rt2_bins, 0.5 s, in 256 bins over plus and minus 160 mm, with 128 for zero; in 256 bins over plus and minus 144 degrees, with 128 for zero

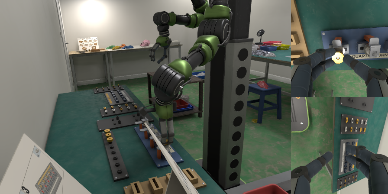R 224 -197 249, 47 7 -88, 87 12 48, 26, tips 0 -22 145, 12 21 147, -12 21 147. L 439 388 69, 1 2 -100, -19 -98 -2, 14, tips 0 15 144, 12 -16 146, -12 -16 146. Base. Camera 707 1006 450, -30 -90 -31, -94 33 -6

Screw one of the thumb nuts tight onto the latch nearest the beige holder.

0 128 128 128 128 128 128 203 128 128 128 128 128 128 128 128 128 127 129 128 129 128 78 255 128 128 128 128 128 128 128 128 128 128 128 128
